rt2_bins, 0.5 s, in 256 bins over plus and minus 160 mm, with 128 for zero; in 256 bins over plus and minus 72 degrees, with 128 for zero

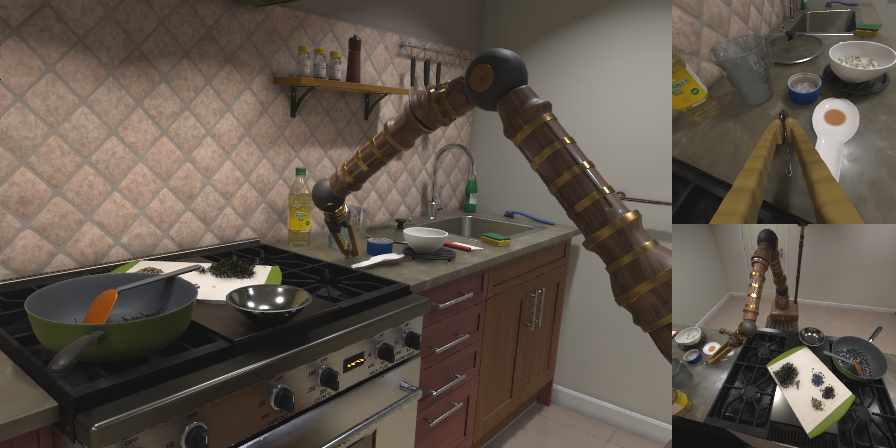R 1016 -379 40, 22 -73 -64, -96 -29 0, 4. Camera 89 1079 453, 55 -81 -19, -82 -57 4

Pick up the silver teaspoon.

0 117 100 181 141 144 129 255
